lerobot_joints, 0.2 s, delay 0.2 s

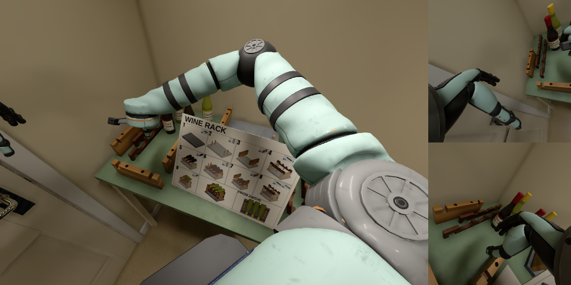R joints 99 40 -98 96 -147 83 -80, 559 -68 198, 14 19 -97, 86 -52 2, 35, tips 13 15 104, 20 63 106, 5 64 105. L joints 98 71 -68 115 108 -99 98, 477 177 378, 0 0 -100, -100 0 0, 81, tips 13 10 103, 18 -89 104, 3 -90 105. Torso joints 339. Base. Head -32 46. Camera 84 -42 608, 56 -36 -74, -52 -85 2
{"right_j1.pos": 98.6, "right_j2.pos": 39.6, "right_j3.pos": -98.2, "right_j4.pos": 95.6, "right_j5.pos": -146.7, "right_j6.pos": 83.5, "right_j7.pos": -80.3, "right_grip.pos": 44, "right_thumb_x.pos": 13.0, "right_thumb_y.pos": 15.4, "right_thumb_z.pos": 104.5, "right_index_x.pos": 19.9, "right_index_y.pos": 63.2, "right_index_z.pos": 105.9, "right_middle_x.pos": 5.2, "right_middle_y.pos": 63.7, "right_middle_z.pos": 105.5, "left_j1.pos": 97.7, "left_j2.pos": 71.0, "left_j3.pos": -68.1, "left_j4.pos": 115.1, "left_j5.pos": 108.1, "left_j6.pos": -98.5, "left_j7.pos": 97.9, "left_grip.pos": 100, "left_thumb_x.pos": 12.7, "left_thumb_y.pos": 10.3, "left_thumb_z.pos": 103.3, "left_index_x.pos": 17.8, "left_index_y.pos": -89.0, "left_index_z.pos": 104.3, "left_middle_x.pos": 3.4, "left_middle_y.pos": -89.5, "left_middle_z.pos": 105.2, "t1.pos": 338.6, "forward.pos": 0.0, "left.pos": 0.0, "turn_left.pos": 0.0, "pan.pos": -31.5, "tilt.pos": 45.8}

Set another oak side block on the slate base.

{"right_j1.pos": 99.4, "right_j2.pos": 22.1, "right_j3.pos": -102.9, "right_j4.pos": 88.1, "right_j5.pos": -146.5, "right_j6.pos": 92.4, "right_j7.pos": -61.2, "right_grip.pos": 44, "right_thumb_x.pos": 13.1, "right_thumb_y.pos": 14.7, "right_thumb_z.pos": 104.5, "right_index_x.pos": 19.9, "right_index_y.pos": 63.2, "right_index_z.pos": 105.9, "right_middle_x.pos": 5.2, "right_middle_y.pos": 63.1, "right_middle_z.pos": 105.4, "left_j1.pos": 97.8, "left_j2.pos": 71.1, "left_j3.pos": -68.1, "left_j4.pos": 115.1, "left_j5.pos": 108.2, "left_j6.pos": -98.5, "left_j7.pos": 97.9, "left_grip.pos": 100, "left_thumb_x.pos": 12.7, "left_thumb_y.pos": 10.3, "left_thumb_z.pos": 103.3, "left_index_x.pos": 17.8, "left_index_y.pos": -89.0, "left_index_z.pos": 104.3, "left_middle_x.pos": 3.4, "left_middle_y.pos": -89.5, "left_middle_z.pos": 105.2, "t1.pos": 338.5, "forward.pos": 0.0, "left.pos": 0.0, "turn_left.pos": 0.0, "pan.pos": -31.5, "tilt.pos": 45.8}
